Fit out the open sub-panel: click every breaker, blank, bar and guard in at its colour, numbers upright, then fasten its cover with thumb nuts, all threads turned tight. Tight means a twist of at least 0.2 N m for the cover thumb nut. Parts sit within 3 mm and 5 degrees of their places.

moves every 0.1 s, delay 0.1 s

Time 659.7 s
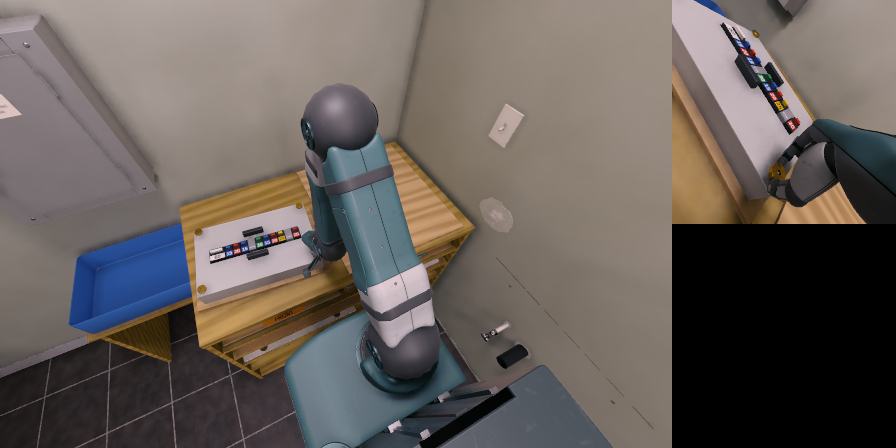C554 R483693363509599506444500583010t513529624i516563625m506545563e502553331 E476554

R502500501498506503500t505520493i502481493
R501500501498507504500t506522493i503479492
R502500501498507504500
R502500501498507504500
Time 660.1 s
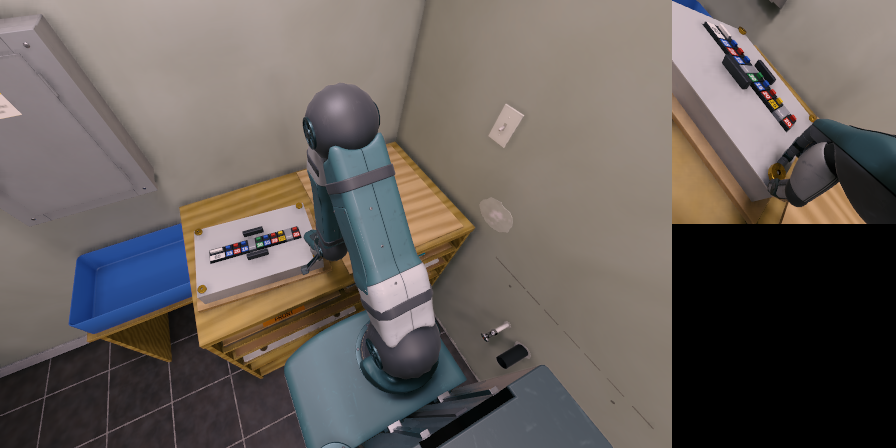C554 R484693363504600502452500587009t513529624i515562625m506545562e502553332 E476554

R502500500498507504500
R502500500498507504500
R502500500498507504500
R502500500498507504500t509522492
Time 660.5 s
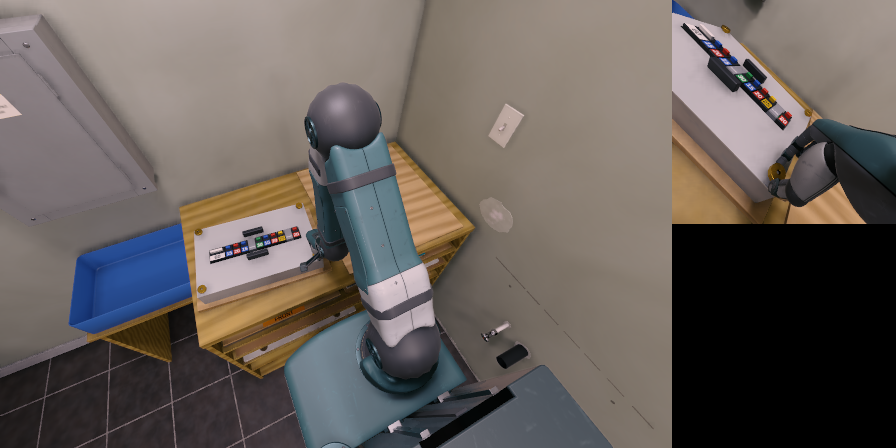C554 R484693363498600499461500592009t512529624i517562625m506545562e503553332 E476554

R502500500498507504500
R502500500498507504500
R502500500499507504500
R503500500499507505500t511522493
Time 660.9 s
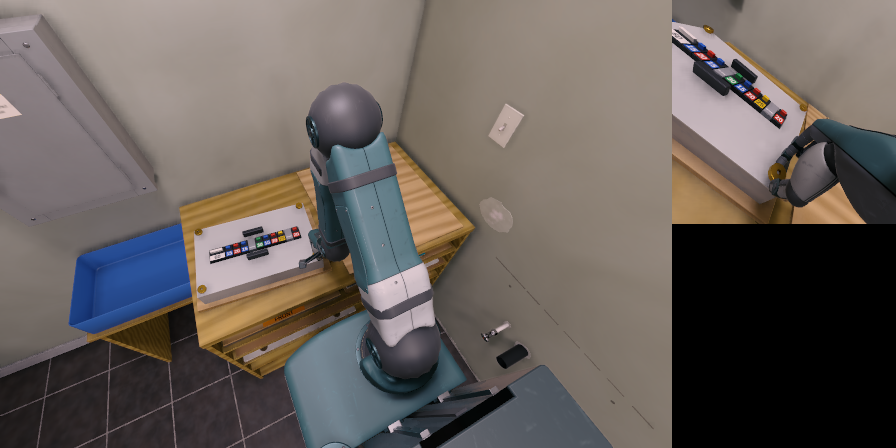C554 R484693363492600497470500595009t511530623i517562625m506545562e503553332 E476554

R503500500499507505500
R503500500499507505500
R503500500499507505500t512522493
R503500501499507505500
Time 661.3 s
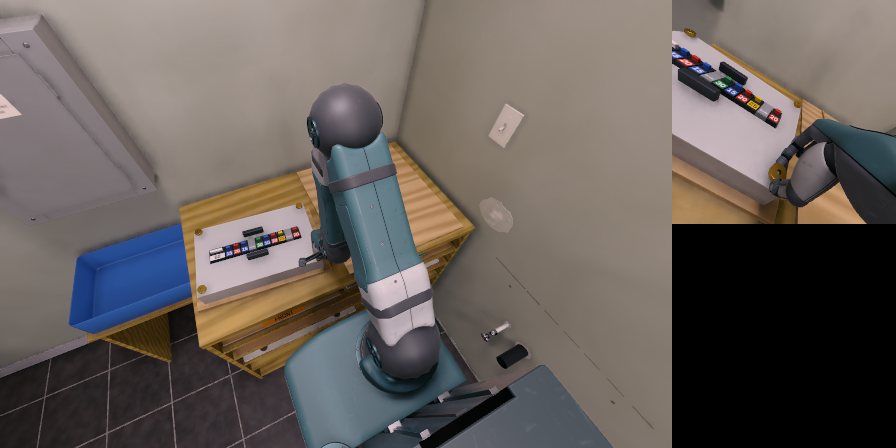C554 R484693363485599497479500598008t511530623i518562625m506545562e503554333 E476554

R503500501499507505500t513522493
R503500500499508505500
R504500500499508505500t515522492
R503500500499506504500
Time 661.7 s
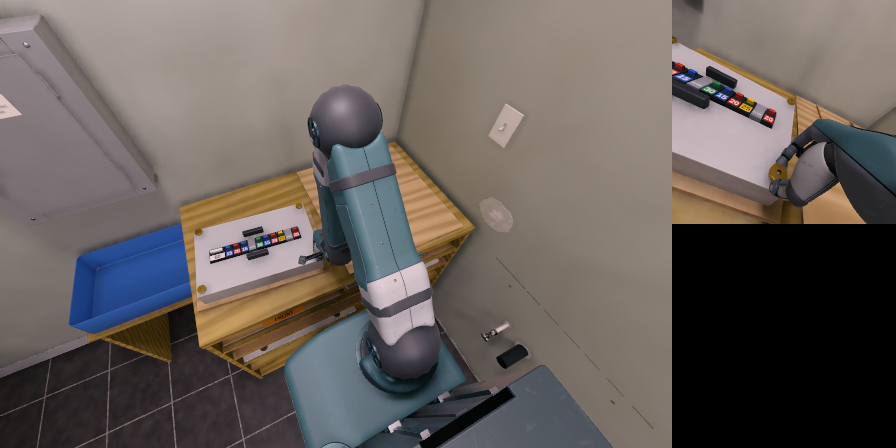C554 R484693363478598497487500599009t511530623i518562625m506545562e503555334 E476554

R503500500
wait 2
Rt512517495i500482494
Rt504506499i499494498
Rt500499500i500501500
Rt500497500i501503500
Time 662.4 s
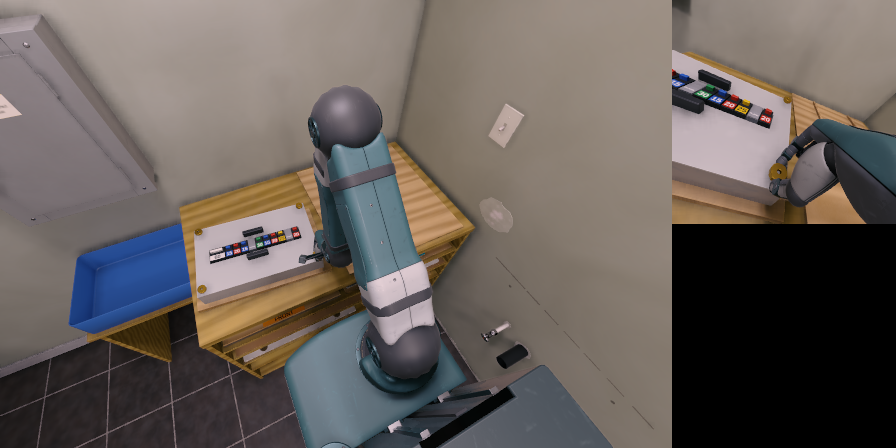C554 R484693363474597498493500600009t511530623i517564626m506545562e503555335 E476554

Rt501495500i501504500
R502500501t503493501i499506500m500499505
Rt504495501i498505500m500498507
Ri498503500m500498508
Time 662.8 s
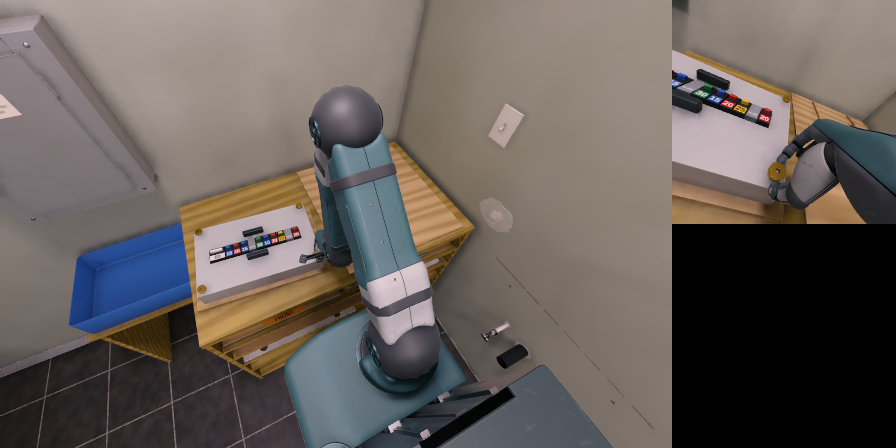C554 R484693363474597498494500600016t511526624i518568626m506545563e504555335 E476554

Rm500500506
Rt501500500m500500505
Rt501500500i499500500
Rm500500502
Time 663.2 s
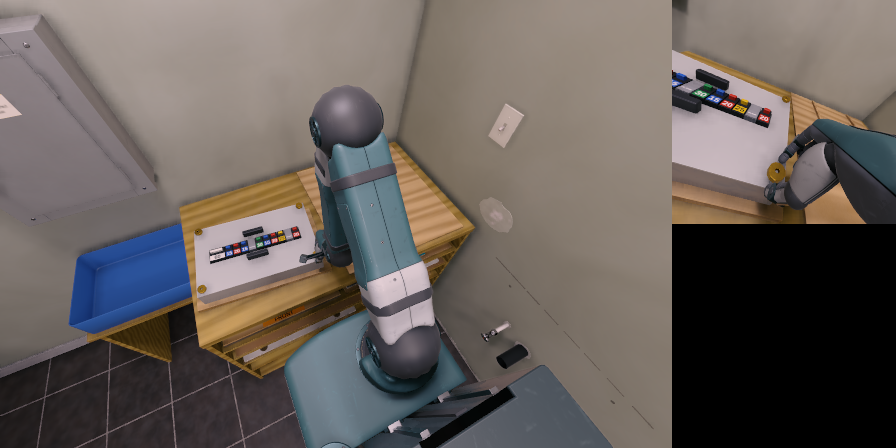C554 R484693363474597498494500600020t514523624i516571626m506543572e504555335 E476554

hold
R500499501
R498493504
R495484509t500495500i500505500
R492468516t500483500i500517500
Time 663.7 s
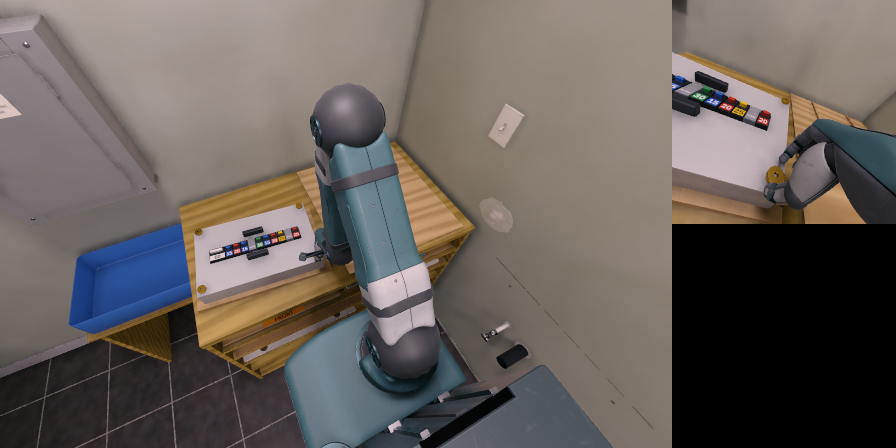C554 R484691364474597498494500600020t515523624i515572626m506543574e504554334 E476554

R490453521t500471500i500528500
R491443517t500471499i500529498
R495443508t500479498
R499456501
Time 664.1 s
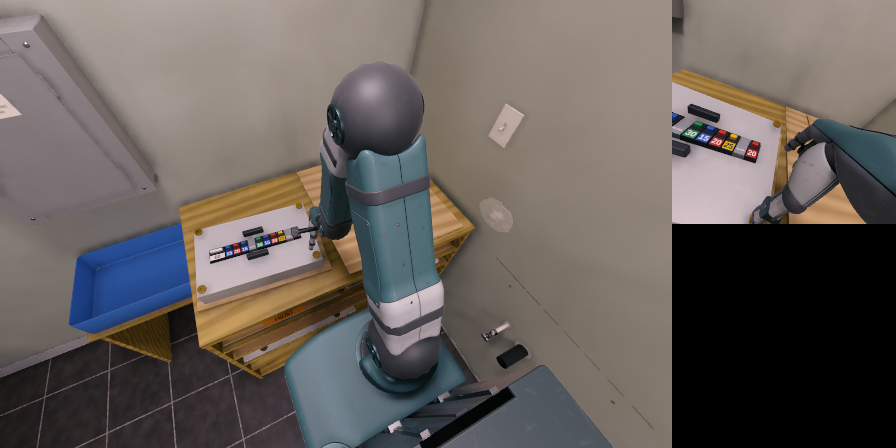C554 R481674371474596498494500600058t515497625i515598626m506543574e511541318 E476554

R501472498
R501487499
R500496500
hold
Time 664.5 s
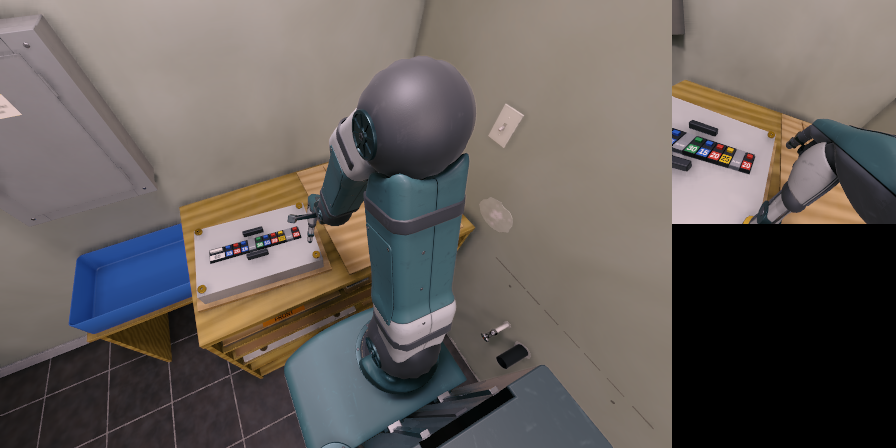C554 R481661371474596498494500600071t515488623i515604624m506543574e517534304 E476554

hold
hold
hold
hold
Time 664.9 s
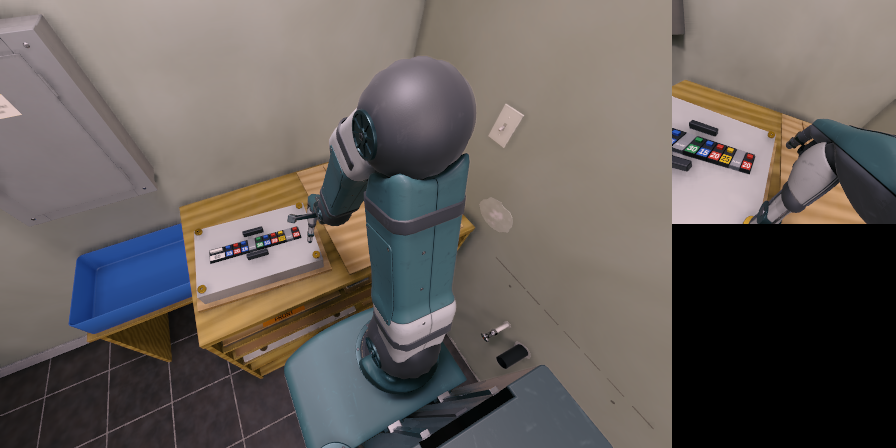C554 R481661371474596498494500600071t515488623i515604624m506543574e517534304 E476554

hold
hold
hold
hold
